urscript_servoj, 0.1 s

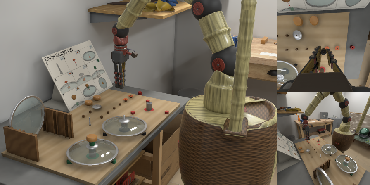R joints 28 30 17 92 0 41 -18, 574 -287 118, 0 0 -100, -17 -99 0, 20. Torso joints 257. Base. Camera -52 1391 772, 28 -89 -37, -95 -30 1
servoj([0.4853, 0.5292, 0.2905, 1.6030, -0.0023, 0.7096, -0.3137])
rq_move(217)
set_torso([0.257])
set_base([0.000, 0.000, 0.0000])

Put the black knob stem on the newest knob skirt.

servoj([0.4254, 0.4343, 0.3190, 1.7072, 0.0054, 0.6819, -0.2597])
rq_move(232)
set_base([0.000, 0.000, 0.0001])
